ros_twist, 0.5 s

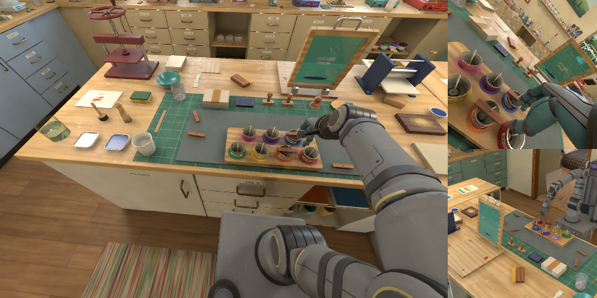R 386 -66 140, 0 0 -100, 100 -8 0, 27, tips 12 20 104, 20 59 106, 5 59 106. Base. Head 6 54. Camera 11 166 572, 58 6 -81, 10 -99 0

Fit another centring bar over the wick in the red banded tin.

twist: {linear: {x: -0.020, y: -0.215, z: -0.052}, angular: {x: 0.01, y: -0.01, z: 0.09}}
gripper: {position: 0.027}
thumb: {thumb_x: 0.000, thumb_y: 0.000, thumb_z: 0.000}
index: {index_x: 0.000, index_y: 0.000, index_z: 0.000}
middle: {middle_x: 0.000, middle_y: 0.000, middle_z: 0.000}
cmd_vel: {linear: {x: 0.000, y: 0.000}, angular: {z: 0.000}}
head: {pan: 0.00, tilt: 0.00}
